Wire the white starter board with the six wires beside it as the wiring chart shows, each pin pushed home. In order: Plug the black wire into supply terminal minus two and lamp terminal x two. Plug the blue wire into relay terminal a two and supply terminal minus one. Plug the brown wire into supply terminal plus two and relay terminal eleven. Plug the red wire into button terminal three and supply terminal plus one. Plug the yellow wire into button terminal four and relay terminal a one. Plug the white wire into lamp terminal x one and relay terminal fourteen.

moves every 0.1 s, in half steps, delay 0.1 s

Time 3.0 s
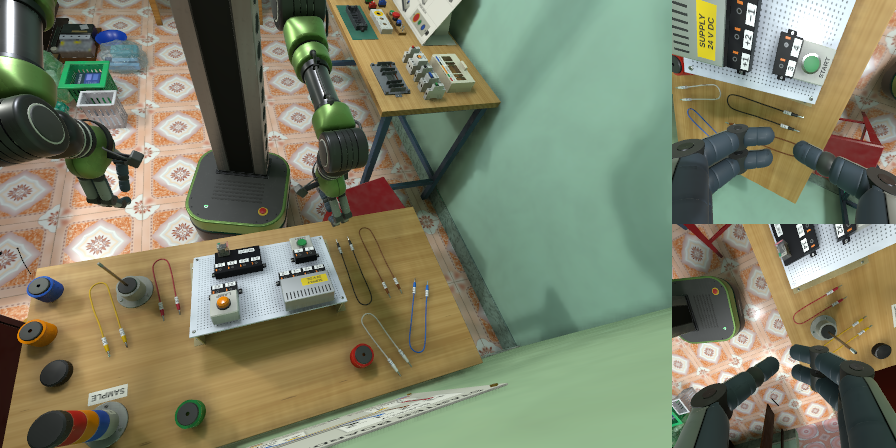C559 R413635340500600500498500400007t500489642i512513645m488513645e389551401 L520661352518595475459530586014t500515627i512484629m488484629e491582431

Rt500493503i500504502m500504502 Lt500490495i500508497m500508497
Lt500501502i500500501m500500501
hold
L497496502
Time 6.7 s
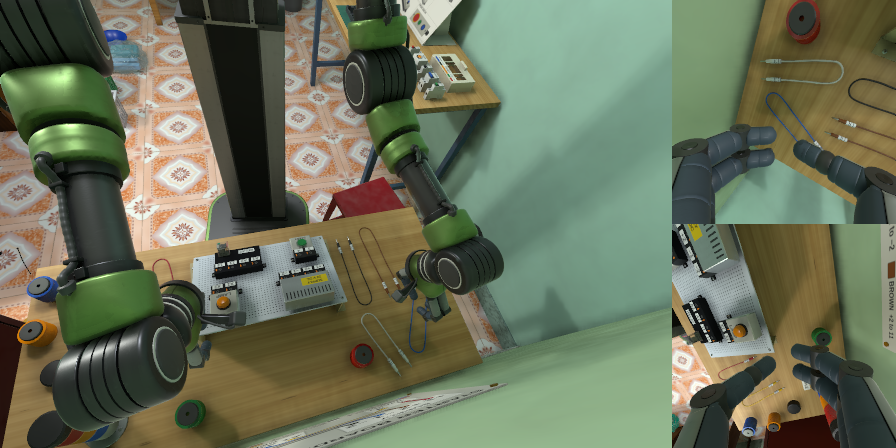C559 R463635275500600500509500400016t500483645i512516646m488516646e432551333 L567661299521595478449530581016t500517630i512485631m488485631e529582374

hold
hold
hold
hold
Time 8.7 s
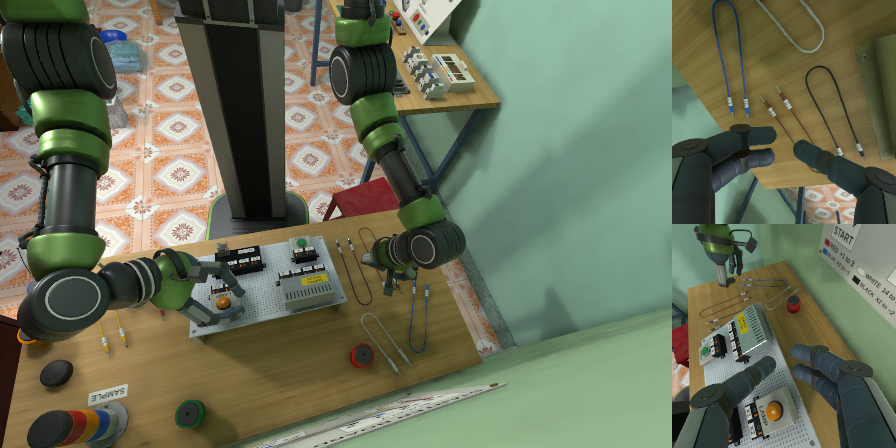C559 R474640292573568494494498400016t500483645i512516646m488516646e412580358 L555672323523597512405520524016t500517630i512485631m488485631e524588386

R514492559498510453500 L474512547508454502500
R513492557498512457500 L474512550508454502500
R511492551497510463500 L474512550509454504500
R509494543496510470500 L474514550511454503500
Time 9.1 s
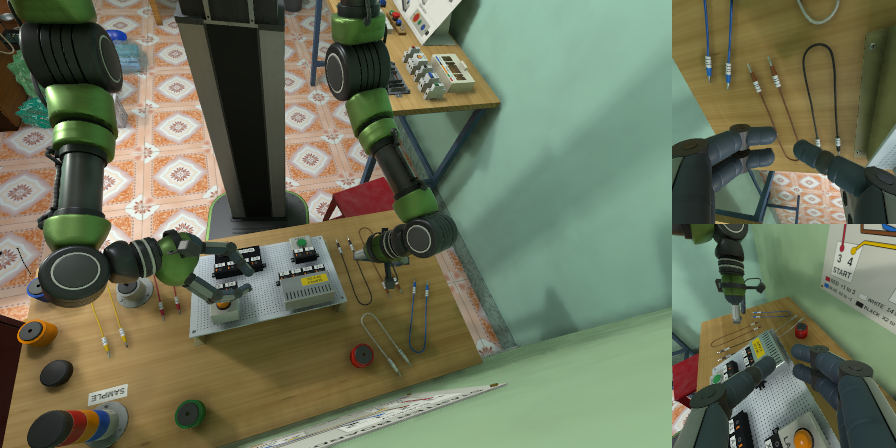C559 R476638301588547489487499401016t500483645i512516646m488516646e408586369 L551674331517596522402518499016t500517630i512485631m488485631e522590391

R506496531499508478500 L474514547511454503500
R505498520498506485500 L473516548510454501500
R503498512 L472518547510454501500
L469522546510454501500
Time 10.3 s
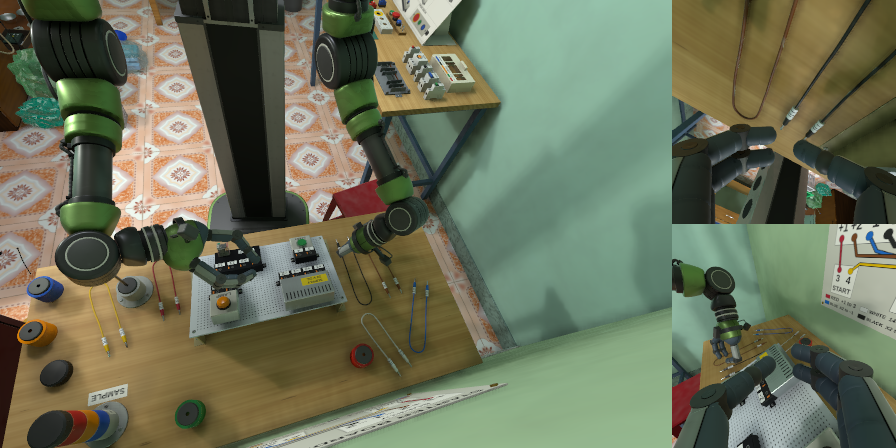C559 R478638306593534484483500401016t500483645i512516646m488516646e406589378 L537689350491590542425521438016t500517630i512485631m488485631e517592403

L498520504
L499510503500500500500
hold
hold
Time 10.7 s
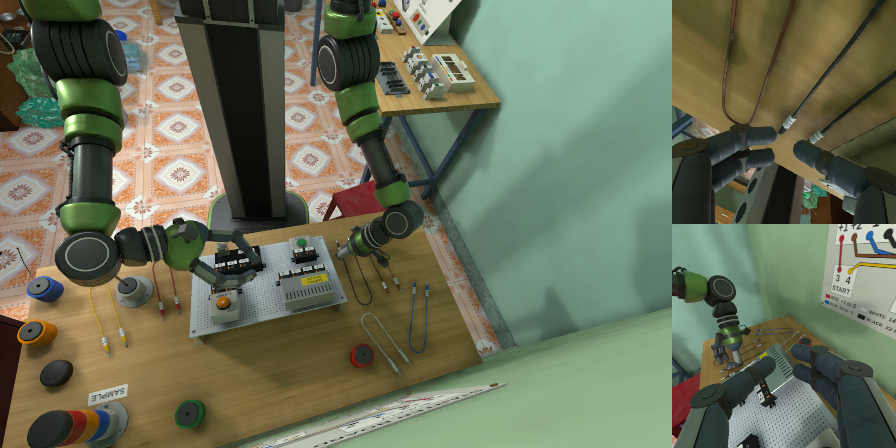C559 R478638306592534484483500401016t500483645i512516646m488516646e406589378 L537693351491590542426522436016t500517630i512485631m488485631e518592402

hold
hold
hold
R498498504
L500500500
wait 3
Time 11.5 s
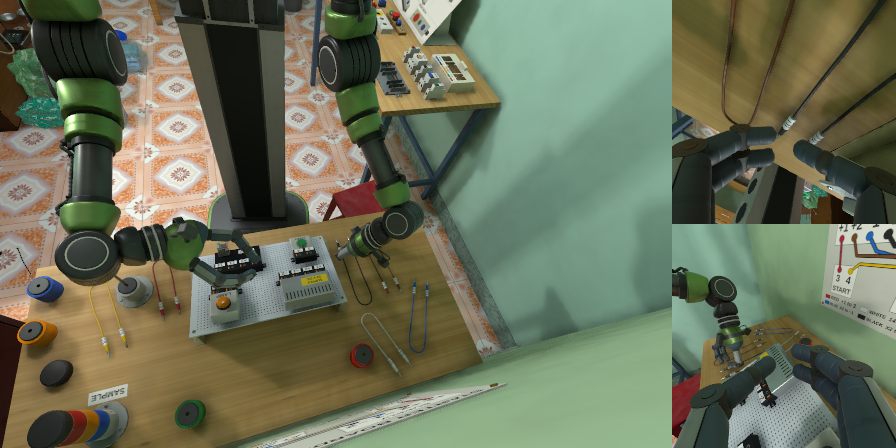C559 R478638306592534484483500401016t500483645i512516646m488516646e406589378 L537693350491590542426522437016t500517630i512485631m488485631e518592401

hold
L501502502
L501508502500498500500
L502512499
L502512499500496500500
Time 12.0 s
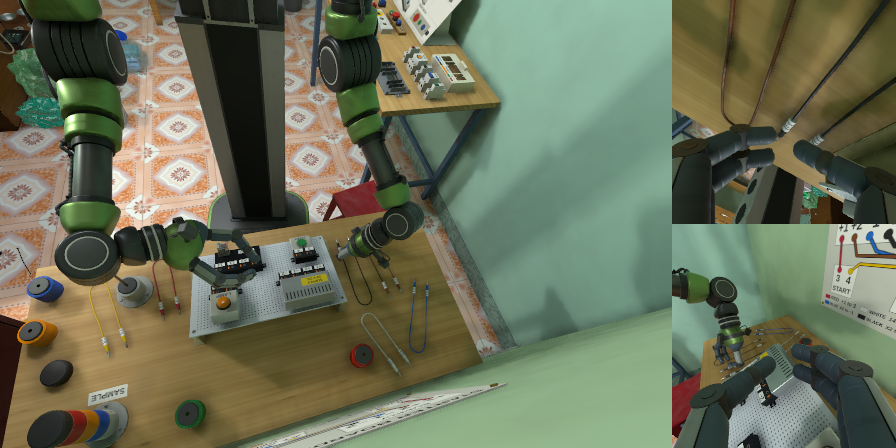C559 R478638306592534484483500401016t500483645i512516646m488516646e406589378 L537694350491590542426522436016t500517630i512485631m488485631e519592401

L502512499
L501514502
L500514500
L498510501
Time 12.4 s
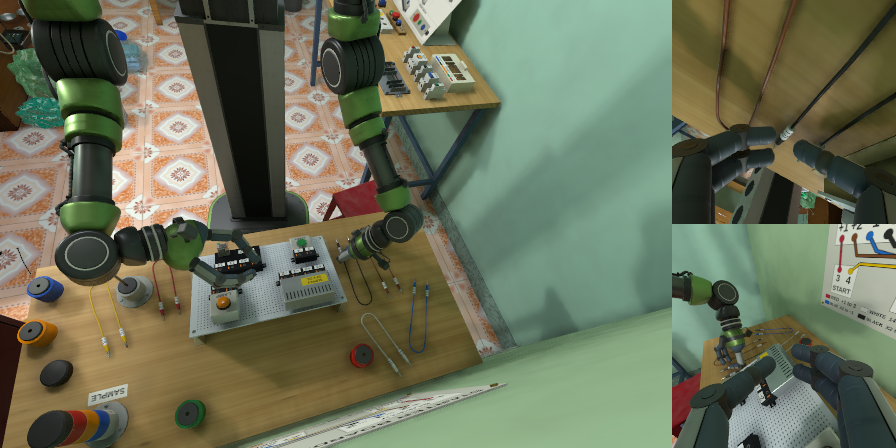C559 R478638306592534484483500401016t500483645i512516646m488516646e406589378 L538696350490590542427522435016t500517630i512485631m488485631e520591399

L498508501
hold
L498504501
L498504501
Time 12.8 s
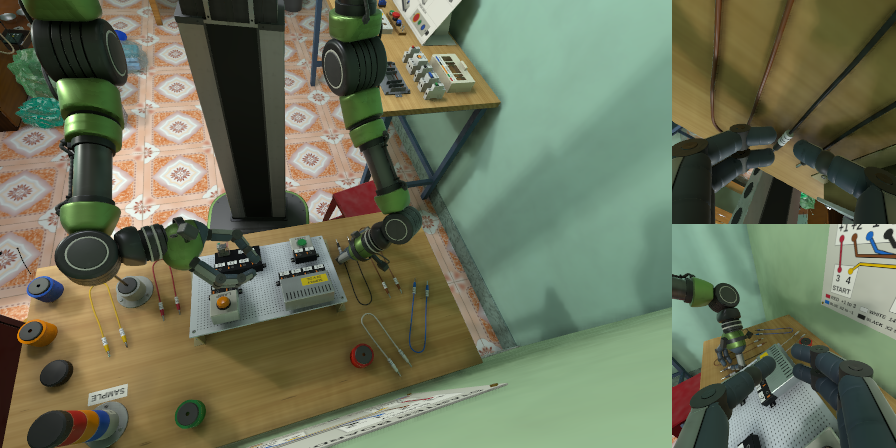C559 R478638306592534484483500401016t500483645i512516646m488516646e406589378 L538698350490590542427522435016t500517630i512485631m488485631e521591397

L499504503
L499504503
L499506503
L499498503
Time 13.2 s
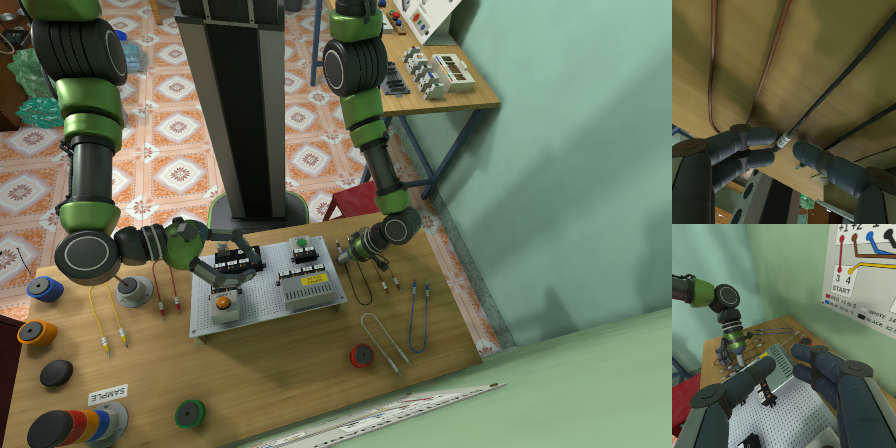C559 R478638306593534484483500401016t500483645i512516646m488516646e406589378 L538698350490590542427522435015t500516629i512485631m488485631e521591397

hold
hold
Lt500501501
hold
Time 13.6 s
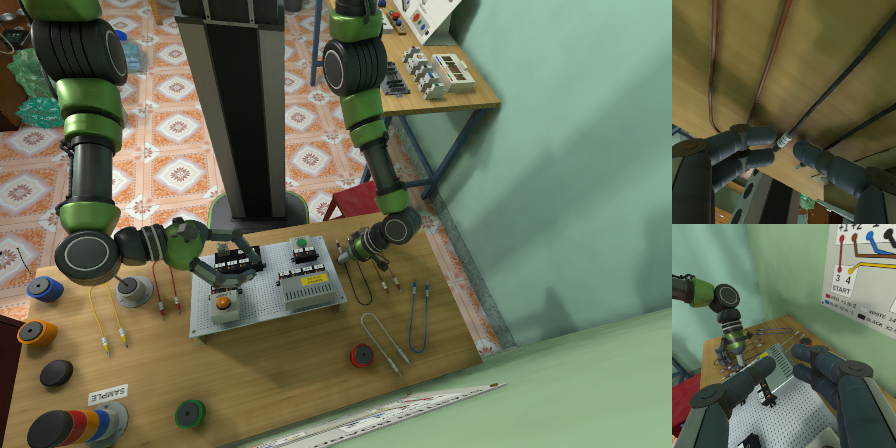C559 R478638306592534484483500401016t500483645i512516646m488516646e406589378 L538698350490590542427522435015t500517629i512485631m488485631e521591397

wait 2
Lt500496500i500504500m500504500
Lt500495500i500505500m500505500
Lt500495500i500505500m500505500
L500500500t500495500i500505500m500505500
Lt500495500i500505500m500505500
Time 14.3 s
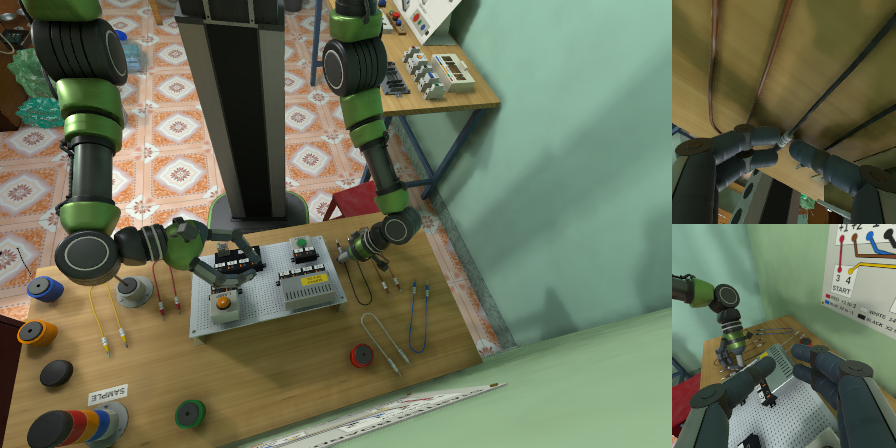C559 R478638306592534484483500401016t500483645i512516646m488516646e406589378 L538698350490590542427522435007t500513630i512489631m488489631e521591397

Lt500495500i500505500m500505500
Lt500497500i500502500m500502500
L499492503t500498499i500502499m500501499
L499486503t500498498i500502498m500501499
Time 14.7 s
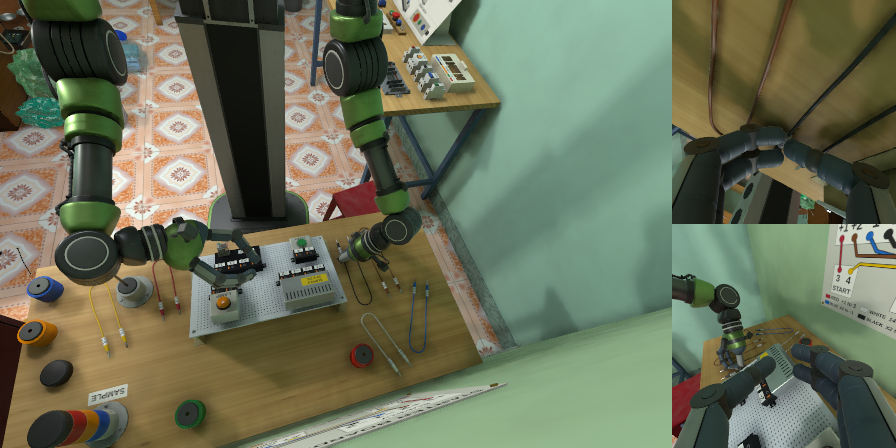C559 R478638306592534484483500401016t500483645i512516646m488516646e406589378 L538698350490590542427522435000t500508630i512492631m488494631e521591397

L499476503
L498470501t500497498i500504498m500502499
L498466501t500498500m500501500
L499468503
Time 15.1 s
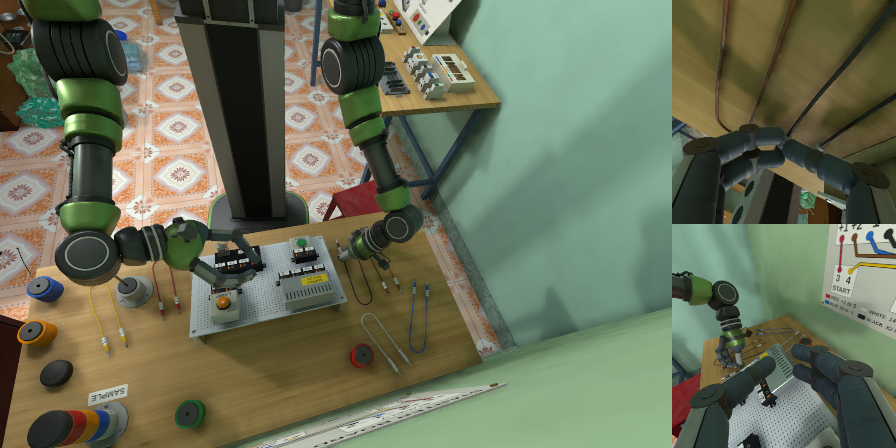C559 R478638306592534484483500401016t500483645i512516646m488516646e406589378 L538695350490590542427522435000t500507629i512492631m488494630e520591399

L499478503
Lt500498499
hold
hold
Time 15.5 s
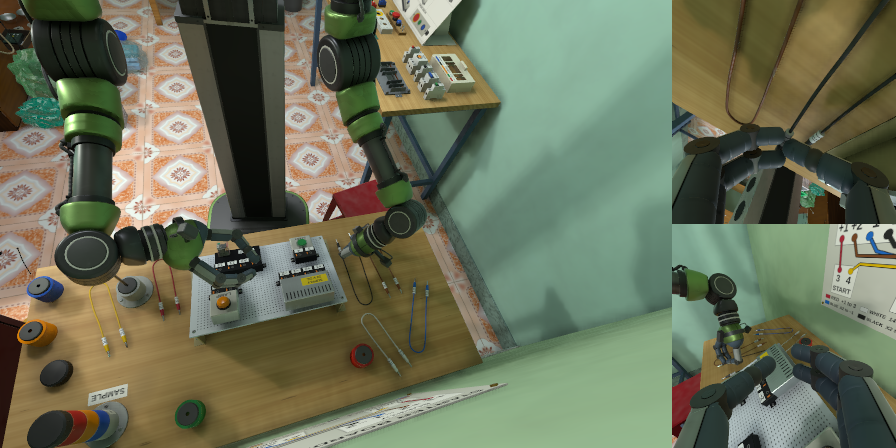C559 R478638307593534484483500401016t500483645i512516646m488516646e406589378 L538691350490590541427522435000t500508630i512492631m488495630e518592401

L498482501497502499500
L498460501495506499500
L498426501489512497500
L498398501484518496500
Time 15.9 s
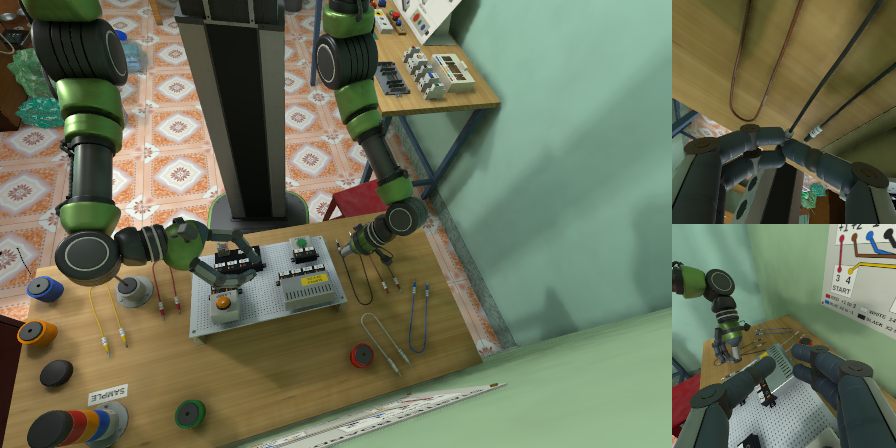C559 R478638306592534484483500401016t500483645i512516646m488516646e406589378 L538688350491591540426521436000t500508630i512492631m488495630e517592403

L498374504476526495500
L497360506472532496500
L498356508469536495500t500497498
L498356508468536493500m500501499
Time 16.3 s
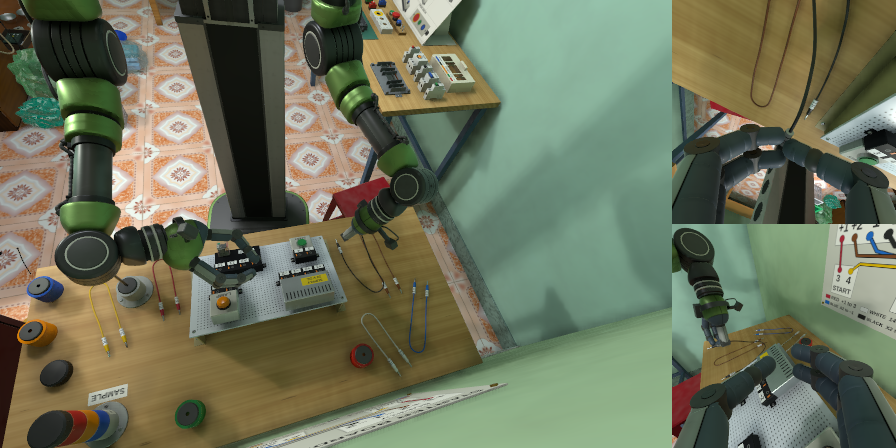C559 R478638307593534484483500401016t500483645i512516646m488516646e406589378 L538668350499596528418515445000t500508630i512492631m488495630e510593414

L500356507467536491500t500497497
L499356505468534489500
L499356505466532485500
L496356505464528482500
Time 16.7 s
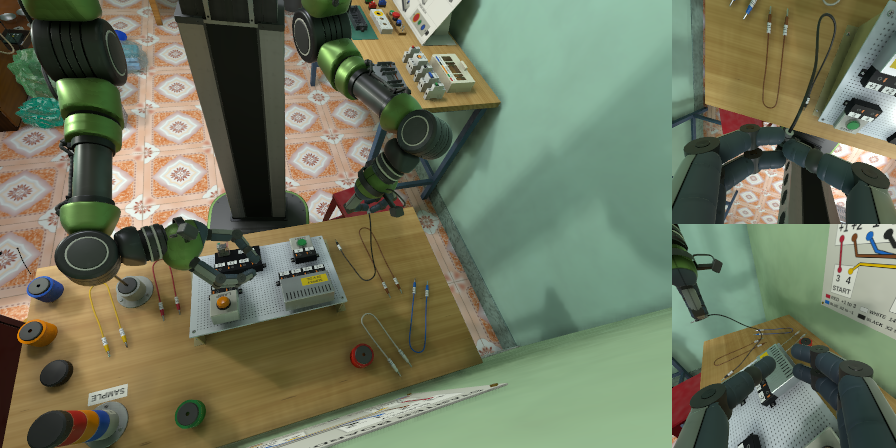C559 R478638306593534484483500401016t500483645i512516646m488516646e406589378 L538645350507599509409510460000t500508629i512492632m488495629e504593424

L496360500461526481500
L495368499460524479500
L495380491461524481500
L496394486461526481500
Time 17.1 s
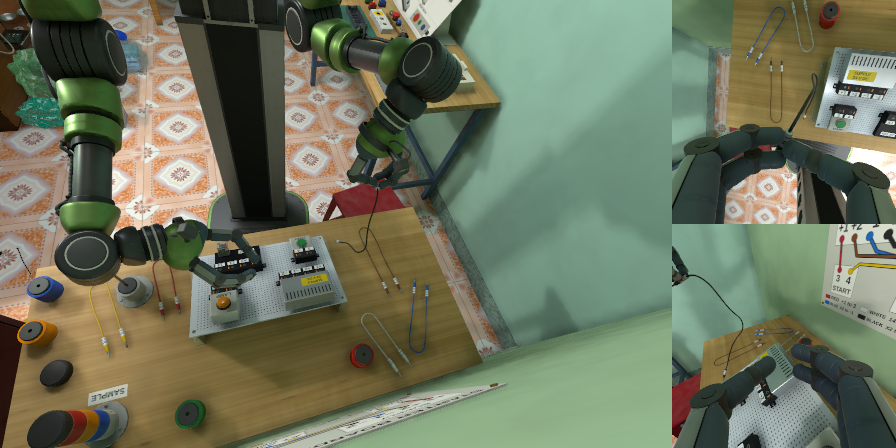C559 R478638307593534484483500401016t500483645i512516646m488516646e406589378 L538622349518597485405513471000t500508629i512492632m488496629e500592431

L497408479462528483500
L498420473462530483500
L497430467463532484500t500497499
L497436463464532486500t500498500m500500501
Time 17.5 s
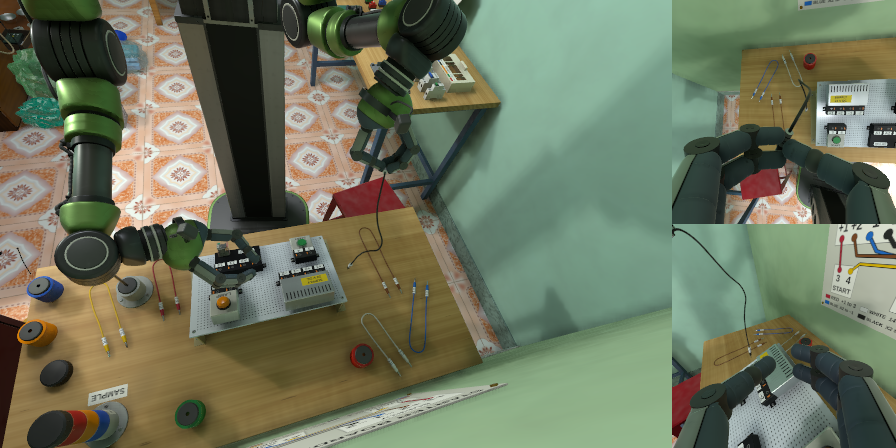C559 R478638306593534484483500401016t500483645i512516646m488516646e406589378 L537607345523589461403517484000t500508629i512492632m488496629e497591433

L496440461464534486500
L492442458465534488500
L489444458465536488500t500498499
L485444455465536488500
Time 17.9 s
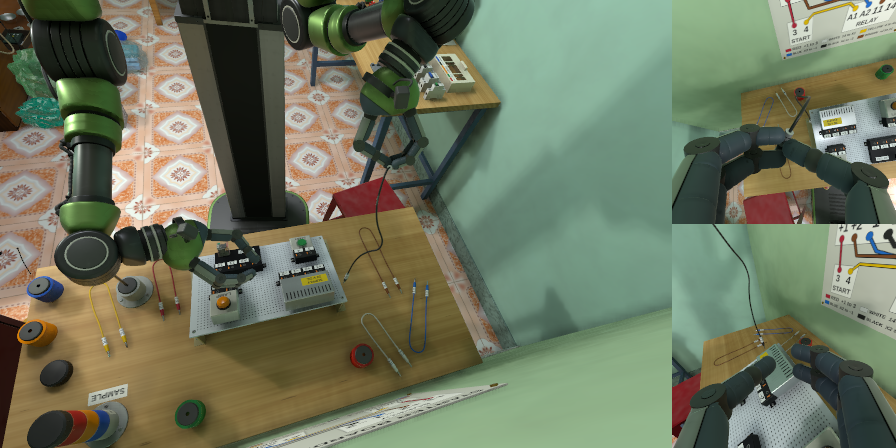C559 R478638306593534484483500401016t500483645i512516646m488516646e406589378 L536597337519578440403523498000t500508630i512492632m488495630e498591432

L482442453465536488500
L480440449465534488500
L475440445468536489500
L469440439468536489500
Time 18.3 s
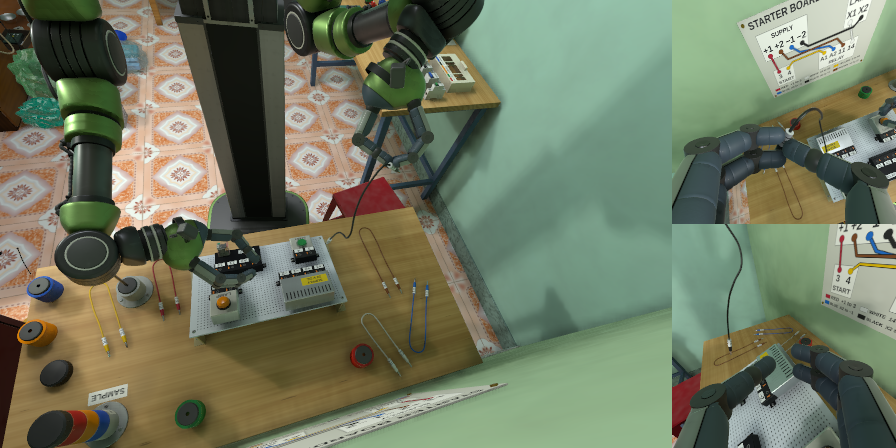C559 R478638306592534484483500401016t500483645i512516646m488516646e406589378 L533587329510564423406530513000t500508630i512492632m488495630e500592428

L466446430469536490500
L463452420470536492500
L465462416474532495500
L468470417478530494500
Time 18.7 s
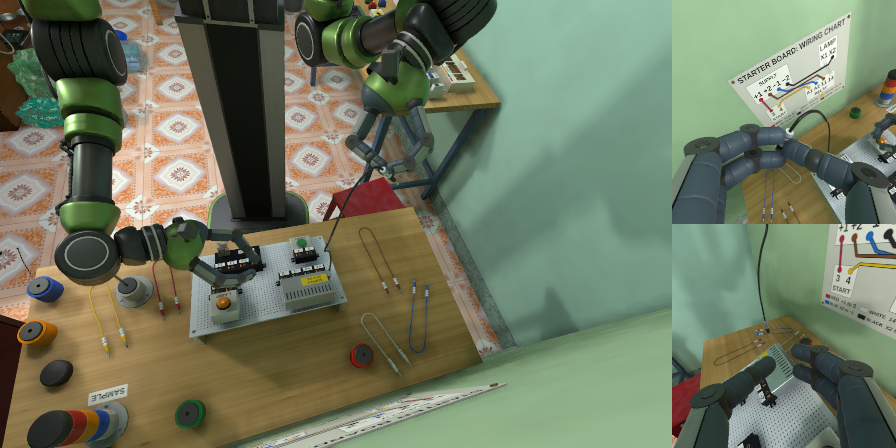C559 R478638306592534484483500401016t500483645i512516646m488516646e406589378 L527578316496549413411539526000t500508630i512492632m488495630e506593421

L473480426484524496500
L475486438487520498500
L483490455490514499500
L487492470
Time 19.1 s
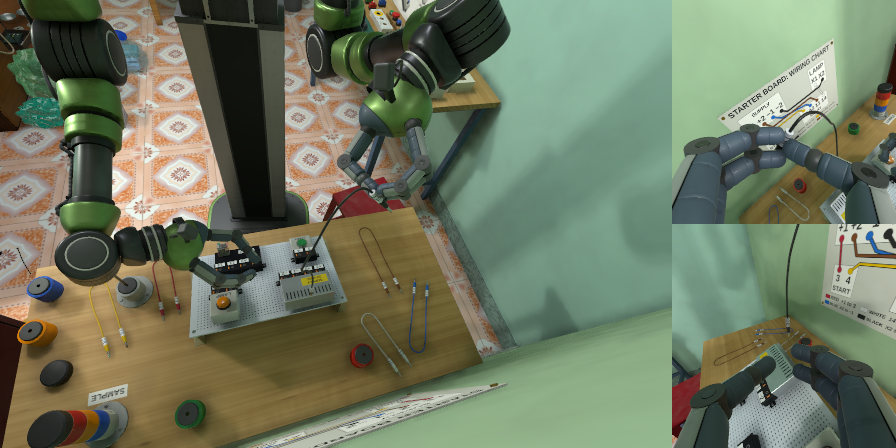C559 R478638306592534484483500401016t500483645i512516646m488516646e406589378 L523575304485541410416543534000t500508630i512492632m488495630e512593412

L493494483
hold
hold
hold
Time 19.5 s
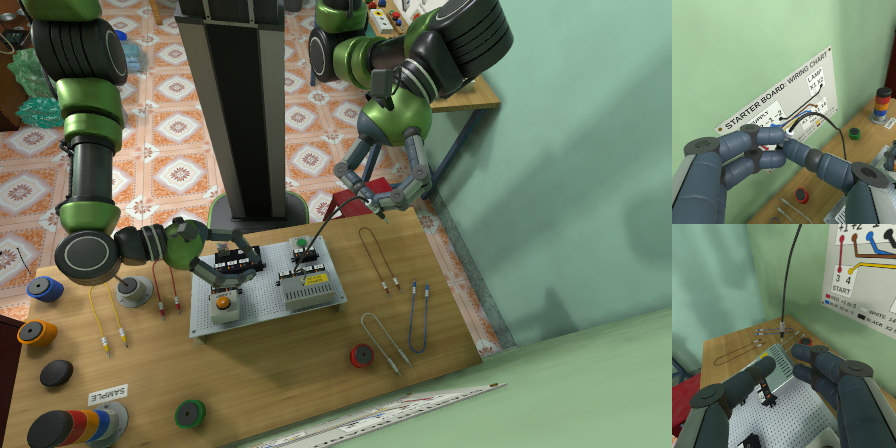C559 R478638306592534484483500401016t500483645i512516646m488516646e406589378 L521574300483539410417544535000t500508630i512492632m488495630e513593409

hold
hold
L500500504
hold
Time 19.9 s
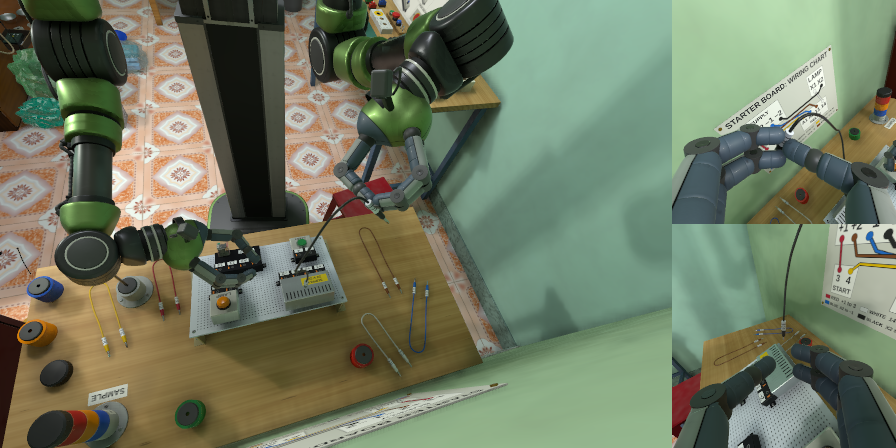C559 R478638306592534484483500401016t500483645i512516646m488516646e406589378 L521574300483539410417544535000t500508630i512492632m488495630e513593409

L499498505
hold
L498498504
hold
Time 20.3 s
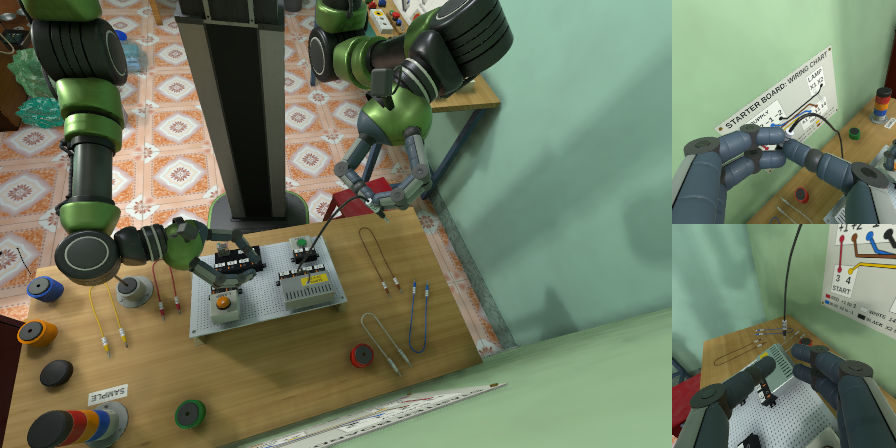C559 R478638306592534484483500401016t500483645i512516646m488516646e406589378 L521574301483539410417544535000t500508630i512492632m488495630e513593409

hold
hold
hold
hold
